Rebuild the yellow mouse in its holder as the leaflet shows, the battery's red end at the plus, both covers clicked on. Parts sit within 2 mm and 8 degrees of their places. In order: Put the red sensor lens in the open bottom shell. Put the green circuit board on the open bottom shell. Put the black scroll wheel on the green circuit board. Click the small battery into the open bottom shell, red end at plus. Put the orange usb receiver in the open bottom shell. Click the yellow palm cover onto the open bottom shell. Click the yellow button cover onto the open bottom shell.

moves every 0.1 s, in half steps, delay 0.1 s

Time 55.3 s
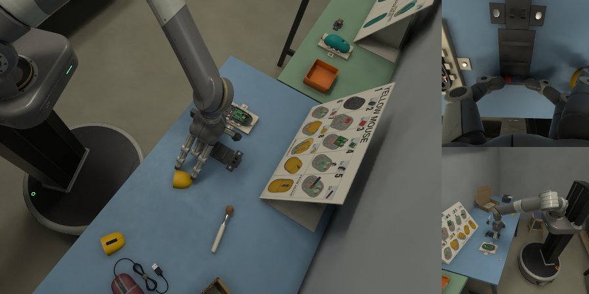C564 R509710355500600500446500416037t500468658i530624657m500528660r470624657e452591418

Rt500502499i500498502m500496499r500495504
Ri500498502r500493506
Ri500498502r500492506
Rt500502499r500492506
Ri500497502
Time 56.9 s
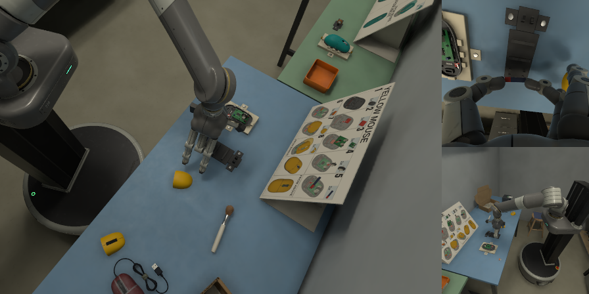C564 R510701358500600500468500405036t500469658i530606671m500528660r470602673e447582416

R518474526500422500500
R518480528501422502500e490472478
R518484528501422502500i500497501r500499500e492478479
R518490528502422499500e494478479
R518492528502420499500
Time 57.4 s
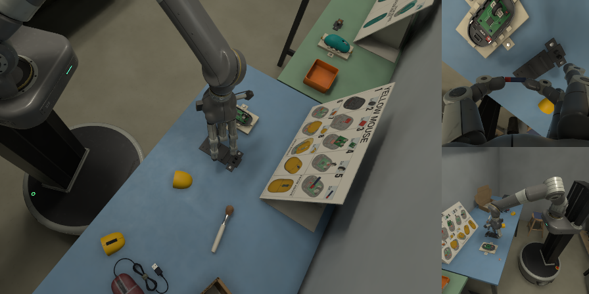C564 R515696364500600500534500406036t500469658i530602673m500528660r470600674e445575411

R518492528500420500500
R518494528500422500500
R518496528500422500500
R518500526500422500500
R518500526502422499500e503494482
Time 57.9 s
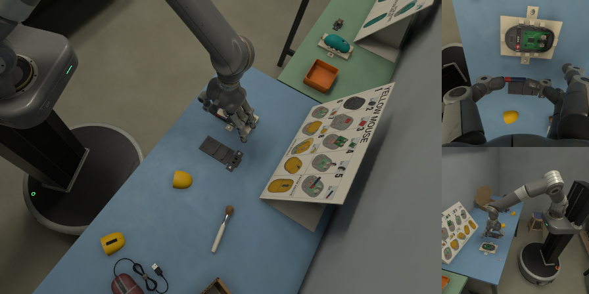C564 R520694372500600500590500456036t500469658i530600674m500528660r470600674e444570405

R518502526502422499500
R518504528499420498500
R518506526499420498500
R516510529500422500500
R518514526500424500500
